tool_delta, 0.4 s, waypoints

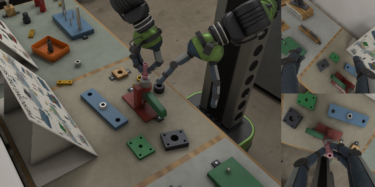R 15 655 812, -3 100 2, -88 -4 47, 8, tips 0 -13 145, 12 12 146, -12 12 147. L 119 571 615, -38 77 -52, -91 -19 38, 126, tips 0 75 145, 12 -74 147, -12 -74 147. Base. Camera 823, 0 69 73, 100 0 0

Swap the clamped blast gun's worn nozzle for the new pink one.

R500500514500500500492t500506498i500495498m500495498 L500500500 B500500500
